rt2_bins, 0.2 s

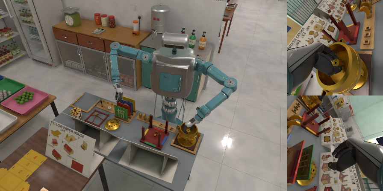R 432 -395 247, 38 -13 -92, 68 71 18, 28, tips 15 25 124, 20 68 125, 4 68 125. L 502 228 129, 1 1 -100, -61 79 0, 24, tips 16 -28 124, 21 -67 125, 4 -68 125. Base. Camera 1635 196 1404, -73 -22 -64, -28 96 -1

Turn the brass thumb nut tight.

0 128 128 128 128 128 128 181 128 128 128 128 128 128 128 128 128 128 128 128 129 128 89 231 128 128 128 128 128 128 128 128 128 128 128 128
